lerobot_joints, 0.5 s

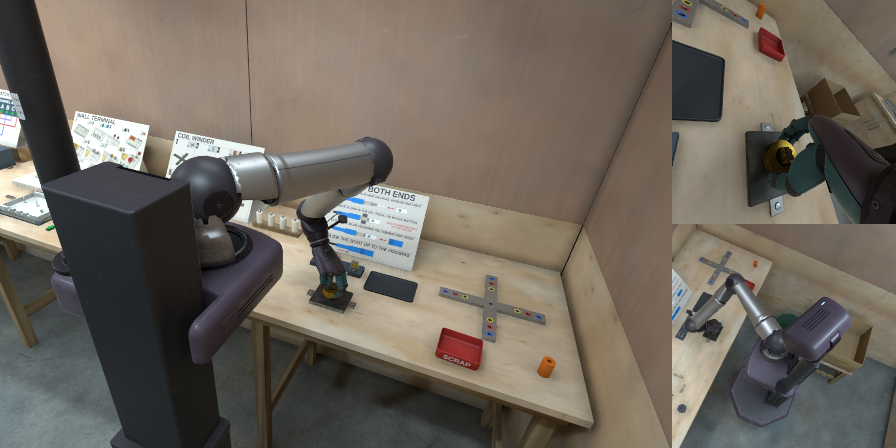R joints 32 91 46 85 90 -83 -3, 462 -91 45, 0 0 -100, -55 -83 0, 45, tips 15 17 124, 24 77 125, 6 78 125, -10 41 61, -21 40 55. Torso joints 908. Base. Camera -402 -387 786, 82 28 -50, 36 -93 7
{"j1.pos": 32.4, "j2.pos": 91.2, "j3.pos": 46.0, "j4.pos": 85.3, "j5.pos": 90.2, "j6.pos": -82.8, "j7.pos": -3.0, "grip.pos": 47, "thumb_x.pos": 15.2, "thumb_y.pos": 16.7, "thumb_z.pos": 124.2, "index_x.pos": 23.6, "index_y.pos": 76.7, "index_z.pos": 125.2, "middle_x.pos": 6.1, "middle_y.pos": 77.5, "middle_z.pos": 125.0, "ring_x.pos": -9.9, "ring_y.pos": 40.5, "ring_z.pos": 61.4, "little_x.pos": -20.7, "little_y.pos": 39.9, "little_z.pos": 54.7, "t1.pos": 908.0, "forward.pos": 0.0, "left.pos": 0.0, "turn_left.pos": 0.0}

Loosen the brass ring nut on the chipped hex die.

{"j1.pos": 31.7, "j2.pos": 83.9, "j3.pos": 35.4, "j4.pos": 103.7, "j5.pos": 60.9, "j6.pos": -68.9, "j7.pos": -19.1, "grip.pos": 32, "thumb_x.pos": 17.1, "thumb_y.pos": 48.8, "thumb_z.pos": 115.7, "index_x.pos": 22.0, "index_y.pos": 60.4, "index_z.pos": 122.2, "middle_x.pos": 5.9, "middle_y.pos": 60.7, "middle_z.pos": 119.9, "ring_x.pos": -9.8, "ring_y.pos": 41.4, "ring_z.pos": 57.0, "little_x.pos": -21.1, "little_y.pos": 40.9, "little_z.pos": 51.3, "t1.pos": 905.7, "forward.pos": 0.0, "left.pos": 0.1, "turn_left.pos": 0.0}
